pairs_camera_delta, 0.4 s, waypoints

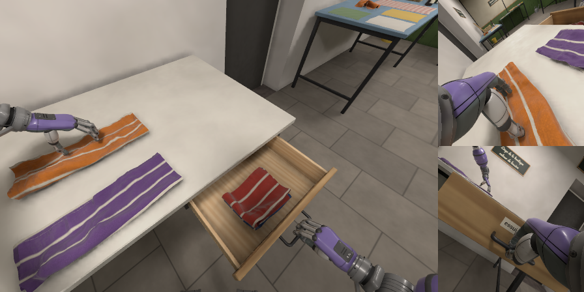R 252 276 534, -40 11 91, -50 -86 -12, 0, tips 16 44 123, 20 53 124, 4 51 124, -13 54 122. L -459 -6 561, 2 62 78, -76 52 -39, 80, tips 15 1 124, 21 -94 125, 4 -94 125, -13 -94 122. Base. Head 0 52. Camera 1280, 0 -62 -79

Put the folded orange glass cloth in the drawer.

R: position x=+2 y=-2 z=-4 rotation rx=+0.0 ry=+0.2 rz=+0.1 thumb thumb_x=+3 thumb_y=+30 thumb_z=-17 index index_x=-1 index_y=-16 index_z=-8 middle middle_x=+0 middle_y=-4 middle_z=-3 ring ring_x=+1 ring_y=-5 ring_z=-2 | L: position x=+0 y=+7 z=+11 rotation rx=+0.0 ry=-0.1 rz=+0.0 thumb thumb_x=+0 thumb_y=+0 thumb_z=+0 index index_x=+0 index_y=+0 index_z=+0 middle middle_x=+0 middle_y=+0 middle_z=+0 ring ring_x=+0 ring_y=+0 ring_z=+0 | base forward=+0 left=+0 turn_left=+0.0 | head pan=+0.0 tilt=+0.1
